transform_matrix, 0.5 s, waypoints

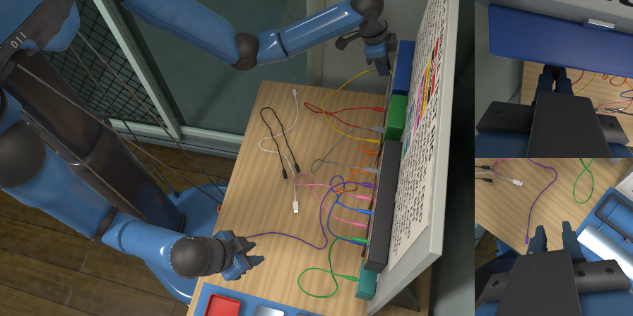R 425 -184 245, 34 34 -88, 72 -70 0, 28. L 643 406 242, 32 -1 -95, 0 -100 1, 10. Base. Camera 599 -381 1156, -27 41 -87, 95 28 -16
right matrix: 0.611 0.715 0.340 0.425 0.627 -0.699 0.343 -0.184 0.483 0.004 -0.875 0.245; gripper: 0.028
left matrix: 0.947 0.002 0.320 0.643 0.004 -1.000 -0.008 0.406 0.320 0.009 -0.947 0.242; gripper: 0.010
base: 0.000 0.000 0.000

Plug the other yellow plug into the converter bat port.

right matrix: 0.612 0.715 0.338 0.427 0.627 -0.699 0.343 -0.184 0.482 0.002 -0.876 0.244
left matrix: 0.941 0.003 0.337 0.662 0.004 -1.000 -0.004 0.406 0.337 0.005 -0.941 0.243; gripper: 0.000
